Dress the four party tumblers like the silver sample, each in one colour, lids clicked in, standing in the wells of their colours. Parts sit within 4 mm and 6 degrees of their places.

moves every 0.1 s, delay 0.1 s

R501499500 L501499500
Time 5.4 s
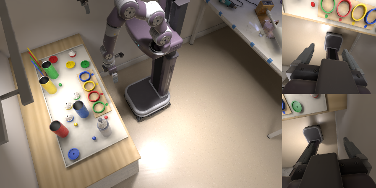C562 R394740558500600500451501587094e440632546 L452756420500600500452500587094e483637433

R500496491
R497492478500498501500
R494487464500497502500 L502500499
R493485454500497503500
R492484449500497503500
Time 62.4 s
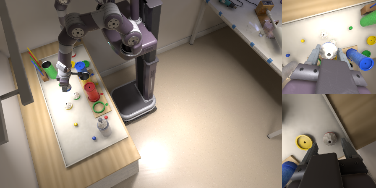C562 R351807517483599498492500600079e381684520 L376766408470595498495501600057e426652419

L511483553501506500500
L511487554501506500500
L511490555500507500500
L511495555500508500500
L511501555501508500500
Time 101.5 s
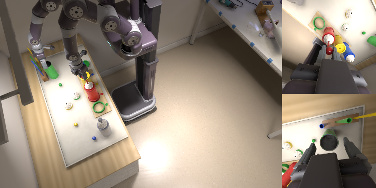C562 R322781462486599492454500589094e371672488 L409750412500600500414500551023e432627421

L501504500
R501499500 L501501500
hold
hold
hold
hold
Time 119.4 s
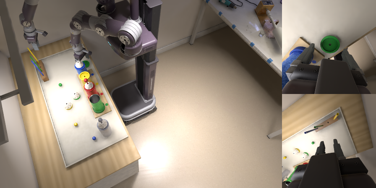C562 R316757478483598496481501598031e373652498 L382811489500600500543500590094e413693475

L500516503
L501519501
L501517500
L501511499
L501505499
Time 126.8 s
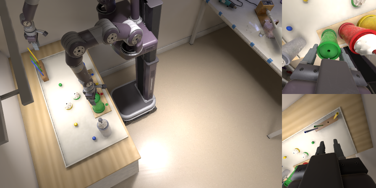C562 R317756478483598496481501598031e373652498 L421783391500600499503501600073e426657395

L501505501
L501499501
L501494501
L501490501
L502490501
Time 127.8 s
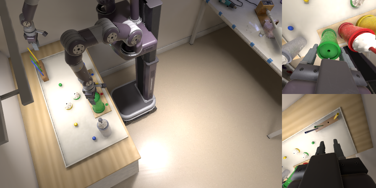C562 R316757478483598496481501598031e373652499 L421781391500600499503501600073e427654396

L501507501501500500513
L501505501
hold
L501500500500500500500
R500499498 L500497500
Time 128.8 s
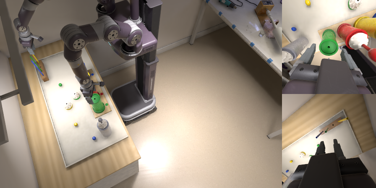C562 R311755465481598498489500599031e373657493 L419773391500600500505500600086e429648398

R491505474499505502500 L457482492500511500493
R495507486 L448490497500515500500
R498508494 L447499505500517500500
R500509499 L450510515500518500500
R501509501 L456518524500519501500
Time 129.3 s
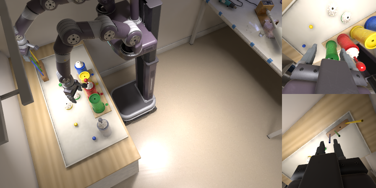C562 R307759455479598499495500600031e372668486 L395768389501600500528500596079e424647404

R501505501500501500500 L464525532500519501500
L472531536501518501500
L479536537501517501500
L485540536500515501500
L490545533500512501500
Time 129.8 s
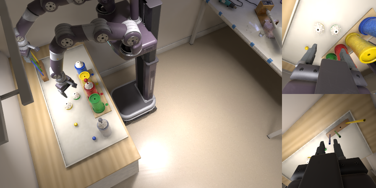C562 R307761455479598499496500600031e372670485 L378783406501600500558499582079e412663415

L494547527500510501500
L497542517500506501500
L500534509500503501500
L502524503
R502499500 L502515501
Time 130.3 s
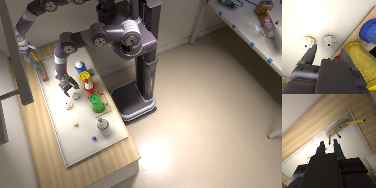C562 R307761455479598499496500600031e372670485 L375804416501600500567500574079e407684423

L501508500
hold
hold
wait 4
R502499501 L501500501
hold
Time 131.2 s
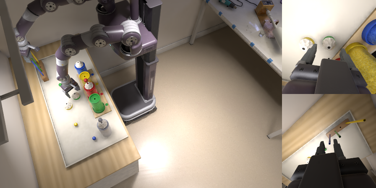C562 R307761455479598499496500600031e372670485 L375807416500600500567500574079e407688423

hold
hold
L501506501
L500513501
L501518501
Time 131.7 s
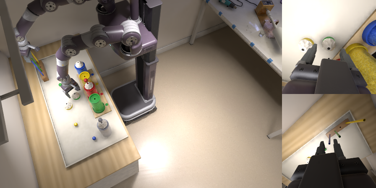C562 R307761455479598499496500600031e372670485 L375809417501600500567500574079e407690424

L501518501500501501500
L501516501
L501513500
L501509500
L501506500
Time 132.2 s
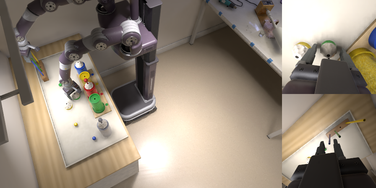C562 R307761455479598499496500600031e372670485 L375818417500600500568500573079e408699424

L501503500
hold
L501499500
hold
L501499500500500500475
hold
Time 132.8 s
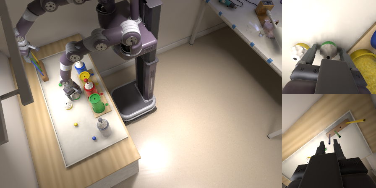C562 R307761455479598499496500600031e372670485 L375819417500600500568500573079e409701424

hold
hold
L501496500
L502483498500499500495
L502468494500497500500
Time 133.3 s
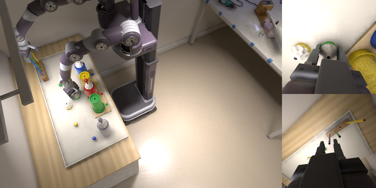C562 R307761455479598499496500600031e372670485 L375818417500600500568500573057e409701424

L505457485500494500500
L508452475500491500500
L513452467501487499500
L517454464501485499500
L522457464500484499500
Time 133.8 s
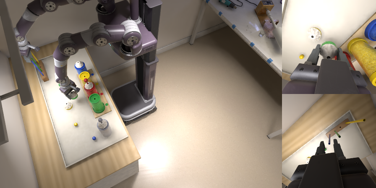C562 R307761455479598499496500600031e372670485 L378796405499600500555500583057e409679417

L526459465500483499500
L532460470500483499500
L538462476500483499500
L545465483499483499500
L550470491500483499500
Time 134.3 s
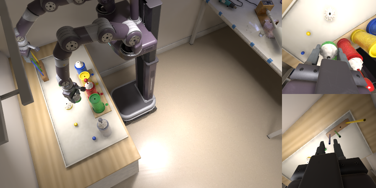C562 R307761455479598499496500600031e372670485 L394776390499600500529500596057e419657405

L553477500500484499500
L553485507500486499500
L541494509500490499500
L526501507500494499500
R500499501 L514506504500497499500
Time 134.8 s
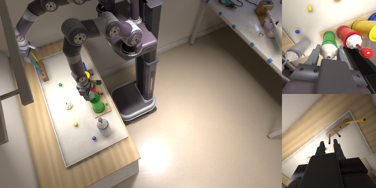C562 R308761455479598499496500600031e372670485 L417768391499600500505500600057e431643401

L508507503
L504508502500499500500
L502508501
L502506501
hold
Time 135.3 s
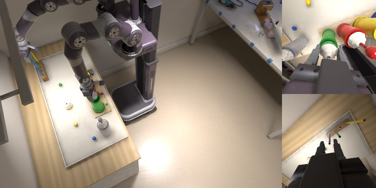C562 R307761455479598499496500600031e372670485 L420773391500600500503500600057e430646399

L501500501
hold
Re498503500 Le494500496
hold
hold
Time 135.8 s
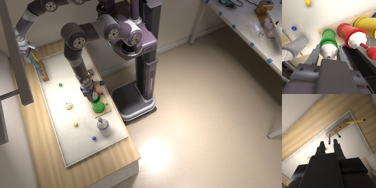C562 R307761455479598499496500600031e372670485 L420773392500600500503500600057e429647398

hold
R502505502 L503503500
R503513502 L504508500
R502521501 L503510500
R501524500 L502510500
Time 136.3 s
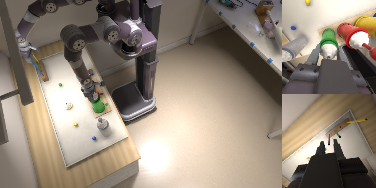C562 R308765455479598499496500600031e372672485 L421776391500600500503500600057e429649397

R501520501 L501508500
R501513501 L501506501
L501503501
R502501501
hold
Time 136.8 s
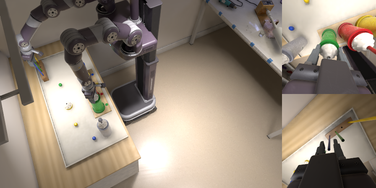C562 R307772455479598499496500600031e371679485 L421779391500600500503500600057e427652396

hold
R501499501500499500477 L501500501500500500514
hold
hold
hold
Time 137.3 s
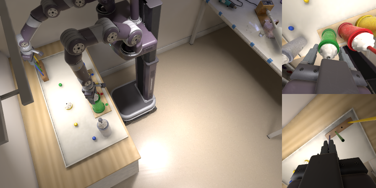C562 R308773455479598499495500600007e371680485 L421779391500600500503500600071e427653396

R501496501 L500497501
R501483501500501500497 L500484500
R501469501 L499470500
R502462501500500501500 L495460501500499500500
R505464501499499501500 L490458502500499501500
R513466500498496504500 L483466503499498501500
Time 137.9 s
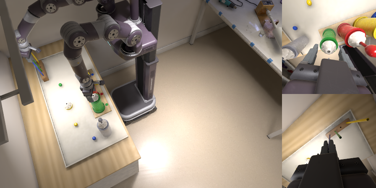C562 R308763455479598499496500600007e372671485 L420769391500600500503500600071e431643399

R524466500497493507500 L476477503499497502500
R535465499496490509500 L465489503499495503500
R542464498495489509500 L456498503499493503508
R546464498496488508500 L451508504499491504500
R547465499497487507500 L449517504499491505500
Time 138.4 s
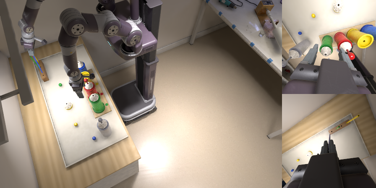C562 R321745455467594489482505598007e383644488 L405759392496600498495502600076e429637407

R548467499498487505500 L451525504499491505500
R549468499499486503500 L453529504499490505500
R550469499501486501500 L457533504500490505500
R552471499503485500500 L460537504500491506500
R554472499504484498500 L464541504500492505500
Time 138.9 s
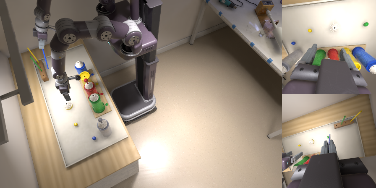C562 R345727455463590478459505591007e403623495 L379772394490599495478502598079e417654410

R554474500505483496500 L468544503500492505500
R553477500507483494500 L475547502500494504500
R551480500508483493500 L483548502500496503500
R548486500508484493500 L492543502
R542491501508486492500 L498534501500499502500
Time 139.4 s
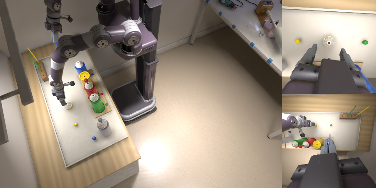C562 R372714455475594477434500575007e420610503 L364795395485599494466500594079e410681412

R529496501506489494500 L501523500
R518501500504493496500 L501515500
R510505500503496497500 L501508500
R506507501
R503508501
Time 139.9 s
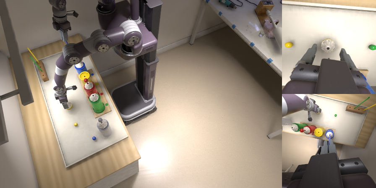C562 R385713455486598483423499563007e425609504 L363807396484599494466500594079e410693413

R502508500500500499500
R502505500
hold
R501500501
R501500501
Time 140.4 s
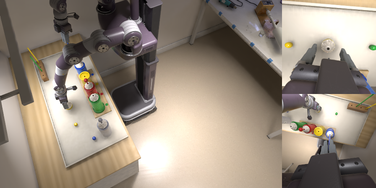C562 R386717455487598484422500563007e423610502 L363807395484598494466500594079e410693413

hold
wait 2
R504502503
R507505505
R506506504
R503506502
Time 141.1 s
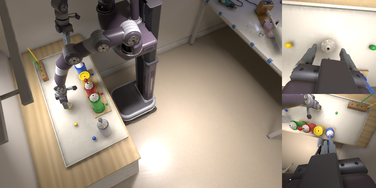C562 R387718457487598484422500563007e423610502 L363807395484598494466500594079e410693413

R501508501
R501509501
R501506501
hold
hold
